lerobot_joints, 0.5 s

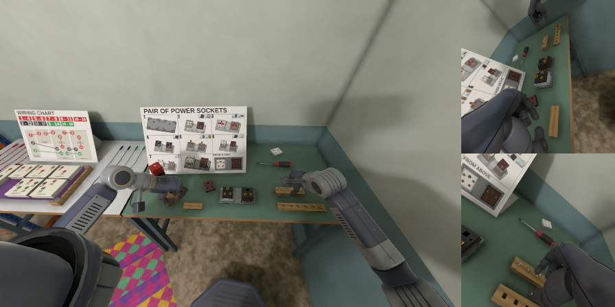R joints 54 43 -77 103 27 -76 29, 515 -181 127, 0 1 -100, 99 11 0, 11, tips 15 28 125, 15 65 126, 6 43 74, -10 40 66, -21 39 59. L joints 95 55 -92 110 80 -70 -40, 384 280 132, 0 0 -100, -64 77 0, 4, tips 17 -33 107, 18 -61 108, 6 -43 74, -10 -40 66, -21 -39 60. Torso joints 628. Base. Camera 113 14 693, 70 12 -70, 17 -99 0
{"right_j1.pos": 53.9, "right_j2.pos": 43.1, "right_j3.pos": -76.8, "right_j4.pos": 103.1, "right_j5.pos": 27.2, "right_j6.pos": -75.7, "right_j7.pos": 28.7, "right_grip.pos": 12, "right_thumb_x.pos": 14.6, "right_thumb_y.pos": 27.7, "right_thumb_z.pos": 125.0, "right_index_x.pos": 15.0, "right_index_y.pos": 65.2, "right_index_z.pos": 125.5, "right_middle_x.pos": 6.2, "right_middle_y.pos": 43.2, "right_middle_z.pos": 73.9, "right_ring_x.pos": -9.5, "right_ring_y.pos": 39.9, "right_ring_z.pos": 66.0, "right_little_x.pos": -20.9, "right_little_y.pos": 39.4, "right_little_z.pos": 59.4, "left_j1.pos": 95.5, "left_j2.pos": 55.5, "left_j3.pos": -92.1, "left_j4.pos": 110.0, "left_j5.pos": 79.6, "left_j6.pos": -70.1, "left_j7.pos": -40.0, "left_grip.pos": 4, "left_thumb_x.pos": 17.2, "left_thumb_y.pos": -33.2, "left_thumb_z.pos": 106.8, "left_index_x.pos": 18.0, "left_index_y.pos": -60.9, "left_index_z.pos": 107.7, "left_middle_x.pos": 6.3, "left_middle_y.pos": -43.4, "left_middle_z.pos": 73.9, "left_ring_x.pos": -9.6, "left_ring_y.pos": -40.1, "left_ring_z.pos": 65.9, "left_little_x.pos": -21.4, "left_little_y.pos": -38.7, "left_little_z.pos": 59.7, "t1.pos": 628.3, "forward.pos": 0.0, "left.pos": 0.0, "turn_left.pos": 0.0}

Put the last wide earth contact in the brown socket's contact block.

{"right_j1.pos": 72.4, "right_j2.pos": 44.3, "right_j3.pos": -76.2, "right_j4.pos": 96.5, "right_j5.pos": 41.3, "right_j6.pos": -67.4, "right_j7.pos": 5.0, "right_grip.pos": 12, "right_thumb_x.pos": 14.7, "right_thumb_y.pos": 27.8, "right_thumb_z.pos": 125.0, "right_index_x.pos": 14.8, "right_index_y.pos": 65.1, "right_index_z.pos": 125.5, "right_middle_x.pos": 6.1, "right_middle_y.pos": 43.3, "right_middle_z.pos": 74.1, "right_ring_x.pos": -9.5, "right_ring_y.pos": 39.8, "right_ring_z.pos": 66.0, "right_little_x.pos": -20.7, "right_little_y.pos": 39.4, "right_little_z.pos": 59.4, "left_j1.pos": 95.4, "left_j2.pos": 55.5, "left_j3.pos": -92.1, "left_j4.pos": 109.9, "left_j5.pos": 79.5, "left_j6.pos": -70.1, "left_j7.pos": -40.0, "left_grip.pos": 4, "left_thumb_x.pos": 17.1, "left_thumb_y.pos": -33.2, "left_thumb_z.pos": 106.8, "left_index_x.pos": 17.8, "left_index_y.pos": -61.4, "left_index_z.pos": 107.5, "left_middle_x.pos": 6.2, "left_middle_y.pos": -44.0, "left_middle_z.pos": 73.8, "left_ring_x.pos": -9.6, "left_ring_y.pos": -40.0, "left_ring_z.pos": 65.8, "left_little_x.pos": -21.0, "left_little_y.pos": -38.8, "left_little_z.pos": 59.1, "t1.pos": 628.5, "forward.pos": 0.0, "left.pos": 0.0, "turn_left.pos": 0.0}
